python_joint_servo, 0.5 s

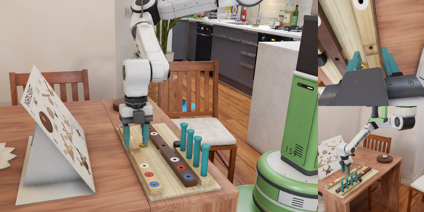R joints 32 80 -122 109 68 -64 -2, 777 114 59, 0 0 -100, 100 -5 0, 48. Torso joints 465. Base. Camera 1037 975 485, -34 -88 -32, -93 36 2
arm.servo_j([0.561, 1.391, -2.133, 1.901, 1.188, -1.116, -0.039])
arm.gripper.move(0.048)
torso.move(0.465)
base.move(0.000, 0.000, 0.000)

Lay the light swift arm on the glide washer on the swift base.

arm.servo_j([0.539, 1.331, -2.180, 1.822, 1.139, -1.070, -0.047])
torso.move(0.466)
